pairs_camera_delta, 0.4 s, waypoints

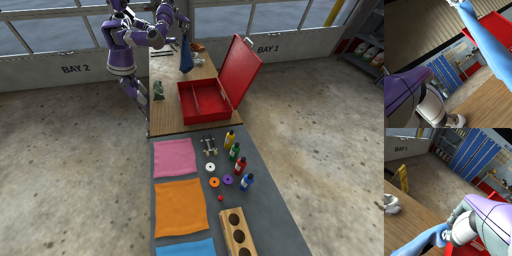R -59 -743 1250, 1 65 76, 98 -14 11, 0, tips 16 42 123, 18 53 124, 6 45 63, -10 43 56. L -132 -766 1552, 61 58 54, -78 29 56, 24, tips 15 -19 124, 15 -74 126, 6 -43 74, -10 -40 66. Base. Camera 1734, -2 -64 -76

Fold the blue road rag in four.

R: position x=+0 y=+0 z=+0 thumb thumb_x=+2 thumb_y=+14 thumb_z=-6 index index_x=+1 index_y=-15 index_z=-7 middle middle_x=+0 middle_y=+0 middle_z=+0 ring ring_x=+0 ring_y=+0 ring_z=+0 | L: grip=-1 thumb thumb_x=+0 thumb_y=+0 thumb_z=+0 index index_x=+0 index_y=+0 index_z=+0 middle middle_x=+0 middle_y=+0 middle_z=+0 ring ring_x=+0 ring_y=+0 ring_z=+0 | base forward=+0 left=+0 turn_left=+0.0
